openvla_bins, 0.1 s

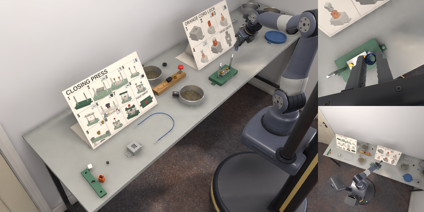R 437 -340 1562, -23 38 89, 85 -37 38, 19. Base. Camera 1060, 0 -71 -71

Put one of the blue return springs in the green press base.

127 131 128 128 128 128 36 128 128 128
